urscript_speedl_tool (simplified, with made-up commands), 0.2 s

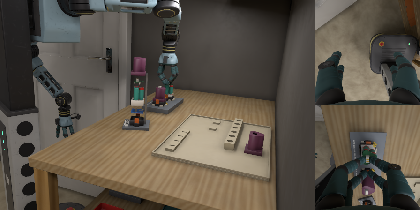R 58 251 1307, 1 100 0, 94 -1 -35, 6, tips 19 -11 132, 19 11 132, -19 7 131, -19 -6 131. L -475 616 1429, 0 100 0, 64 0 -77, 112, tips 19 66 131, 19 -66 131, -19 -66 131, -19 66 131. Base. Camera 1224, 1 27 96, 100 -5 0

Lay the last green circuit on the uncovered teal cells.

right: speedl(in_tool([0.000, 0.000, 0.000, 0.00, 0.00, 0.00]), a=5)
right: rq_move(227)
right: set_thumb([0.000, -0.030, 0.001])
right: set_index([0.000, 0.029, 0.002])
right: set_middle([0.000, 0.018, 0.001])
right: set_ring([0.000, -0.027, 0.002])
left: speedl(in_tool([0.000, 0.000, 0.000, 0.00, 0.00, 0.00]), a=5)
left: rq_move(0)
left: set_thumb([0.000, 0.000, 0.000])
left: set_index([0.000, 0.000, 0.000])
left: set_middle([0.000, 0.000, 0.000])
left: set_ring([0.000, 0.000, 0.000])
set_base([0.000, 0.000, 0.00])
